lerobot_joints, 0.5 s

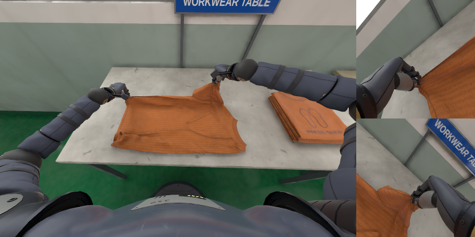R joints 89 51 -96 102 44 -49 61, 645 -195 180, 25 5 -97, 95 17 25, 0, tips 14 40 125, 21 51 126, 3 48 125, -13 47 122, -28 49 110. L joints 36 51 -42 95 31 -43 36, 649 311 75, 32 -3 -95, -94 8 -32, 0, tips 16 -38 125, 23 -51 126, 4 -50 127, -13 -47 122, -27 -49 109. Torso joints 687. Base. Head 0 55. Camera 123 0 587, 57 0 -82, 0 -100 0
{"right_j1.pos": 89.0, "right_j2.pos": 50.5, "right_j3.pos": -96.5, "right_j4.pos": 102.4, "right_j5.pos": 44.4, "right_j6.pos": -48.9, "right_j7.pos": 61.0, "right_grip.pos": 0, "right_thumb_x.pos": 14.1, "right_thumb_y.pos": 39.5, "right_thumb_z.pos": 125.5, "right_index_x.pos": 20.5, "right_index_y.pos": 51.5, "right_index_z.pos": 125.9, "right_middle_x.pos": 3.0, "right_middle_y.pos": 48.4, "right_middle_z.pos": 125.2, "right_ring_x.pos": -12.6, "right_ring_y.pos": 47.3, "right_ring_z.pos": 121.8, "right_little_x.pos": -27.6, "right_little_y.pos": 49.3, "right_little_z.pos": 109.6, "left_j1.pos": 35.7, "left_j2.pos": 51.3, "left_j3.pos": -41.9, "left_j4.pos": 94.6, "left_j5.pos": 30.7, "left_j6.pos": -43.3, "left_j7.pos": 35.6, "left_grip.pos": 0, "left_thumb_x.pos": 15.7, "left_thumb_y.pos": -38.5, "left_thumb_z.pos": 125.2, "left_index_x.pos": 23.3, "left_index_y.pos": -51.4, "left_index_z.pos": 125.9, "left_middle_x.pos": 4.4, "left_middle_y.pos": -49.9, "left_middle_z.pos": 126.7, "left_ring_x.pos": -12.8, "left_ring_y.pos": -47.0, "left_ring_z.pos": 122.0, "left_little_x.pos": -27.1, "left_little_y.pos": -48.8, "left_little_z.pos": 109.5, "t1.pos": 686.8, "forward.pos": 0.0, "left.pos": 0.0, "turn_left.pos": 0.0, "pan.pos": 0.1, "tilt.pos": 55.0}

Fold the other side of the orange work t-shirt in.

{"right_j1.pos": 91.6, "right_j2.pos": 53.8, "right_j3.pos": -94.0, "right_j4.pos": 116.1, "right_j5.pos": 44.1, "right_j6.pos": -65.7, "right_j7.pos": 71.3, "right_grip.pos": 0, "right_thumb_x.pos": 17.4, "right_thumb_y.pos": 61.5, "right_thumb_z.pos": 117.3, "right_index_x.pos": 20.3, "right_index_y.pos": 39.1, "right_index_z.pos": 121.3, "right_middle_x.pos": 4.0, "right_middle_y.pos": 43.5, "right_middle_z.pos": 122.6, "right_ring_x.pos": -12.6, "right_ring_y.pos": 47.2, "right_ring_z.pos": 121.8, "right_little_x.pos": -27.5, "right_little_y.pos": 49.7, "right_little_z.pos": 109.6, "left_j1.pos": 27.2, "left_j2.pos": 58.7, "left_j3.pos": -37.6, "left_j4.pos": 107.2, "left_j5.pos": 26.6, "left_j6.pos": -44.3, "left_j7.pos": 43.4, "left_grip.pos": 0, "left_thumb_x.pos": 16.7, "left_thumb_y.pos": -58.7, "left_thumb_z.pos": 117.5, "left_index_x.pos": 20.4, "left_index_y.pos": -39.5, "left_index_z.pos": 121.0, "left_middle_x.pos": 4.8, "left_middle_y.pos": -41.8, "left_middle_z.pos": 122.5, "left_ring_x.pos": -12.7, "left_ring_y.pos": -47.0, "left_ring_z.pos": 122.0, "left_little_x.pos": -27.1, "left_little_y.pos": -49.2, "left_little_z.pos": 109.5, "t1.pos": 686.7, "forward.pos": 0.0, "left.pos": 0.0, "turn_left.pos": 0.0, "pan.pos": 0.0, "tilt.pos": 55.0}
